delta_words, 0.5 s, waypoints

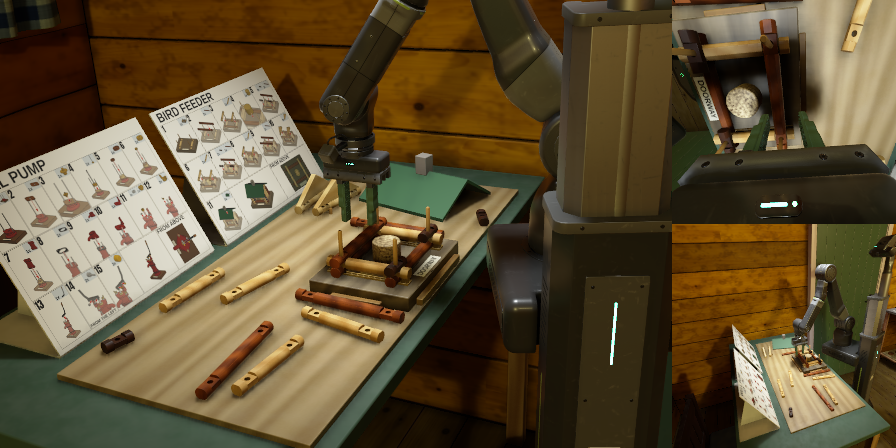R 8 563 1368, 0 100 0, -89 0 46, 40. Base. Camera 669, -2 39 92, 100 6 0

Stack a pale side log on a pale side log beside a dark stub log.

R left 150 up 30 near 47 cw 3 B500500500
